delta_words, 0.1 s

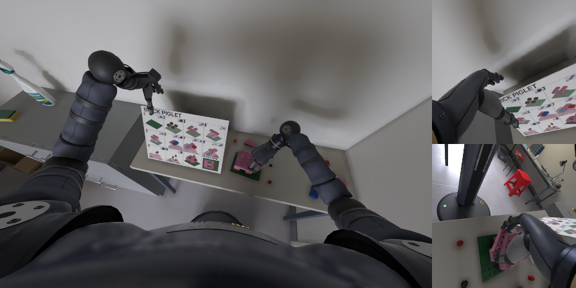R 206 645 269, 1 100 0, -85 0 -52, 58, tips 15 9 124, 24 82 125, 7 83 125, -10 42 56, -22 42 51. L -237 397 440, 0 100 0, -9 0 -100, 96, tips 15 12 123, 21 -106 124, 4 -106 125, -13 -107 122, -28 -104 102. Base. Camera 1507, 0 85 52, 100 0 0

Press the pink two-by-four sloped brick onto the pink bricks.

R left 34 up 1 away 24 ccw 17 close 15t501518498i499491499m500491498r500500500l501500500 L right 0 tipaway 0 B500500500
